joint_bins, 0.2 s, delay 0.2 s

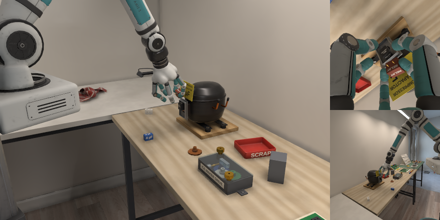R joints 1 33 116 22 9 2, 628 9 168, 39 5 -92, 84 -42 34, 52, tips 0 -32 146, 30 -10 146, 21 27 146, -22 28 146, -29 -10 146. Torso joints 831. Base. Camera -208 -804 550, 65 67 -36, 71 -71 -3

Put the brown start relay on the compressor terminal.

130 128 125 132 132 122 81 128 128 128 128 128 128 128 128 128 128 128 128 128 128 128 128 128 128 128
